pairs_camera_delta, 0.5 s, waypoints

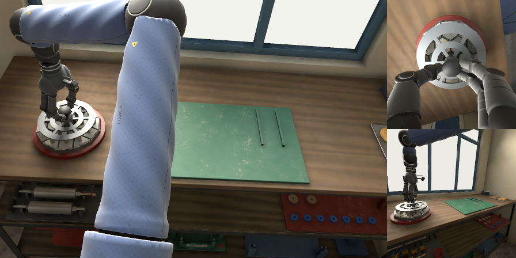R -447 -68 1180, -7 67 74, -46 64 -62, 35, tips 0 -31 176, 15 27 178, -15 25 178. Base. Camera 986, 7 -67 -74

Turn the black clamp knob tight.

position x=+1 y=+1 z=+0 rotation rx=-4.0 ry=+40.1 rz=+43.8 grip=-15 thumb thumb_x=+0 thumb_y=+10 thumb_z=-3 index index_x=+0 index_y=-8 index_z=-2 middle middle_x=+0 middle_y=-6 middle_z=-2 | base forward=+0 left=+0 turn_left=+0.0
